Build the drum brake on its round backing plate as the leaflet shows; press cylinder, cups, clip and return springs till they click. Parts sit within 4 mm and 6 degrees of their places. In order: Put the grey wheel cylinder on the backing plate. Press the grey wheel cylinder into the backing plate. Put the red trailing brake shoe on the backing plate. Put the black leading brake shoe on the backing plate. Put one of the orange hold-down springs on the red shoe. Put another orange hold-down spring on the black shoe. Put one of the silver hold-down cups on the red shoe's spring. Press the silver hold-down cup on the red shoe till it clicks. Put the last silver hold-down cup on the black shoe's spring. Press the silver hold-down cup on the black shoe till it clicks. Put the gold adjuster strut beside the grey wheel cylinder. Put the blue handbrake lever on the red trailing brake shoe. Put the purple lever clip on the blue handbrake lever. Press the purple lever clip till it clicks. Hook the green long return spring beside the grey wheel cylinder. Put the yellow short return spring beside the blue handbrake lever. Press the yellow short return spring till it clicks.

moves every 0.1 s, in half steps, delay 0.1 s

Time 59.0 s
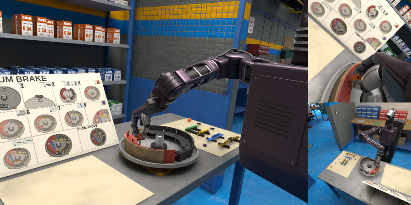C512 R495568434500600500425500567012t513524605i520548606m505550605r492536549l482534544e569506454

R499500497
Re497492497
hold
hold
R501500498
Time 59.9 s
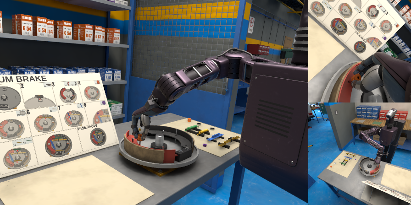C512 R495569434500600500425500566012t513524605i520548606m505550605r492536549l482534544e568506454

R501526498
R501530498
R499526497
R499516497
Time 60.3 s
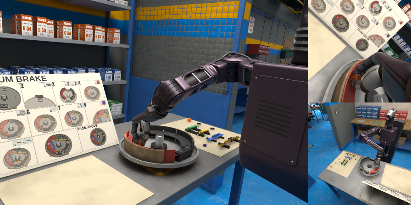C512 R495574434500600500425500566012t513524605i520548606m505550605r492536549l482534544e568509454

R501506498
hold
R501500498
Rt502510498i499495499m500498500
hold
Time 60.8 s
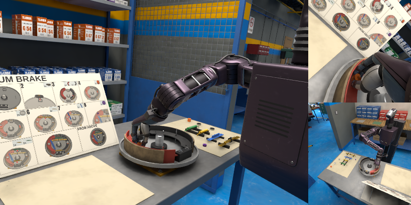C512 R495576434500600500425500566012t513524605i520548606m505550605r492536549l482534544e568511454

hold
R500500500i499494498m499496498
hold
hold
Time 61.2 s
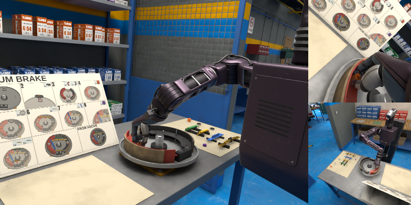C512 R495576434500600500425500566012t513525605i521549607m505551606r492536549l482534544e568511454

hold
Rt501505499i499497499m500499500
Rt500501500i500501500m501500500
Rt500498500i500502500m500502500
Rt500496500i500504500m500504500
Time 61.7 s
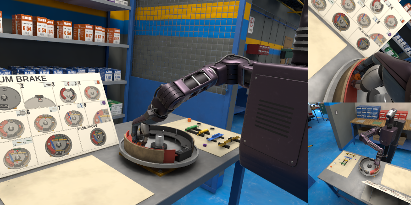C512 R495576435500600500425500566013t513525605i521549606m505551606r492536549l482534544e568511455

Rt500493499i501511499m500508499r500500501l500500501
Rt500495500i499509499m500506500l500499503
Rt500499500i499505499m500503500r500497503
Rt500502500r500498503l500500503
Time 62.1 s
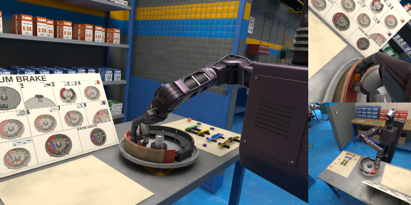C512 R495576435500600500425500566026t513519605i521557606m505558605r492536549l482534545e568511455

R499490497r500499502l500500502
R499470497i500499500r500500502
R499448497t500497500i500503500m500504500l500500501
R499428497r500500502l500500501e509446495
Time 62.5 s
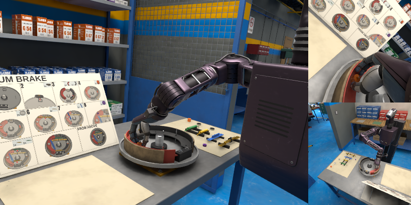C512 R495574435500600500425500566025t513520605i520558605m505558605r492534552l482533548e568509454

R501436498e506440490
R500464496r500500502e503464493
Rl501499501
hold
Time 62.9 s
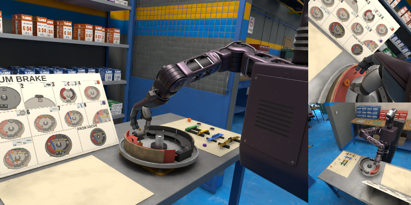C512 R495562434500600500425500566032t513518605i520561605m505562605r492533555l482533549e569500453

R500500500
hold
B501494503
B503484509
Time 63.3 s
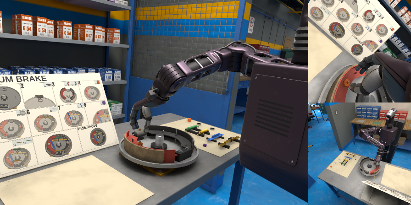C512 R495562435500600500425500566032t513517605i520561605m505562605r492533555l482532550e569500453

B506472517
B508461523
B510451529
B511444533
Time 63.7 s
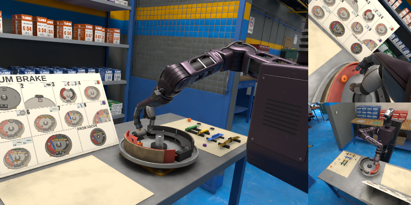C512 R499562437500600500422500563032t513517605i520561605m505562605r492533555l482532550e573500460

B513439537
B514436539
B514436539
B513438538
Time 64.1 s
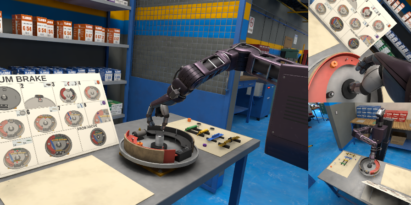C512 R510562446500600500416500555032t513517605i520561605m505562605r492533555l482532550e580500476

B512442535
B511448531
B509456526
B507466520
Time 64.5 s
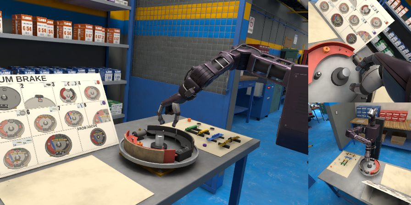C512 R519562456500600500411500546032t513517605i520561605m505562605r492533555l482532550e586500492

B505478513
B502490507
hold
hold
